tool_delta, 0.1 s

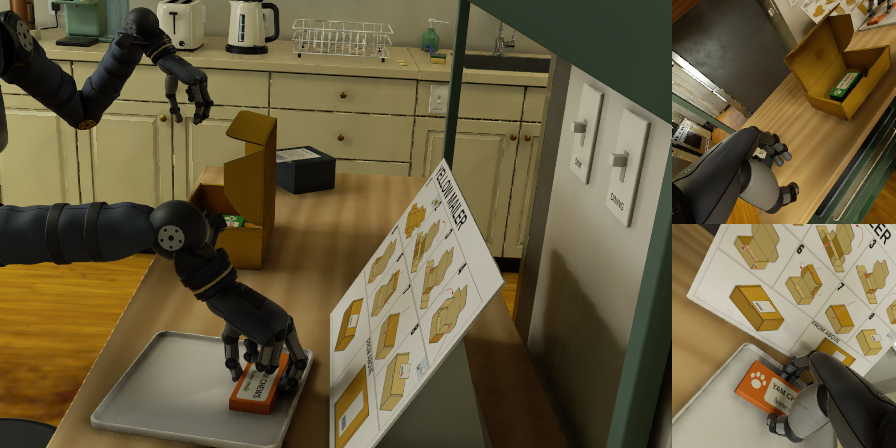R -67 544 873, 0 100 0, 99 0 -15, 47, tips 15 16 124, 23 78 125, 6 78 125, -9 40 60, -21 40 54. L -300 401 1670, 8 100 -3, -93 8 35, 30, tips 15 -24 124, 24 -70 125, 6 -70 125, -10 -40 66, -21 -39 60. Base. Camera 1425, 2 35 94, 100 -5 0

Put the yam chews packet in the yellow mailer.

R500500498500500500485t501517497i499491499m500491498r500501497l500501498 L500500500500500500501t500500501i500501500m500500500r499500500l500500500 B500500500
